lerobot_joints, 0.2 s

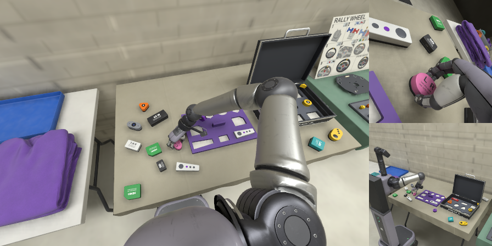R joints 100 36 42 98 -31 -34 -94, 407 -55 21, 0 0 -100, -30 95 0, 36, tips 13 15 104, 20 63 105, 5 63 105, -8 34 51. Torso joints 744. Base. Head -14 57. Camera 119 -19 663, 52 -13 -84, -25 -97 0
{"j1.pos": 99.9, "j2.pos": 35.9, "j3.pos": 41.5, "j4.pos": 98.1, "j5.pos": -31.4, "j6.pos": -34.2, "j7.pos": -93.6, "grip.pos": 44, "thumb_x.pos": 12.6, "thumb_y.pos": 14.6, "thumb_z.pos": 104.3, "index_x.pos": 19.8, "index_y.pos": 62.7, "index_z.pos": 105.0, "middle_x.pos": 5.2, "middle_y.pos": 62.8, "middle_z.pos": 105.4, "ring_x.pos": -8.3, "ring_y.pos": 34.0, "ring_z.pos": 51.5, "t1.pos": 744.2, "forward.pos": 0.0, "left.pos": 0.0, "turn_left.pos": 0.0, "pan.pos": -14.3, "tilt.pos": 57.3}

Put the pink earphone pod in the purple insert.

{"j1.pos": 101.1, "j2.pos": 36.2, "j3.pos": 41.4, "j4.pos": 98.8, "j5.pos": -31.3, "j6.pos": -34.6, "j7.pos": -93.0, "grip.pos": 26, "thumb_x.pos": 13.6, "thumb_y.pos": 32.2, "thumb_z.pos": 100.4, "index_x.pos": 18.8, "index_y.pos": 53.8, "index_z.pos": 103.3, "middle_x.pos": 5.2, "middle_y.pos": 52.9, "middle_z.pos": 102.6, "ring_x.pos": -8.3, "ring_y.pos": 34.0, "ring_z.pos": 49.5, "t1.pos": 744.2, "forward.pos": 0.0, "left.pos": -0.1, "turn_left.pos": 0.0, "pan.pos": -14.4, "tilt.pos": 57.2}
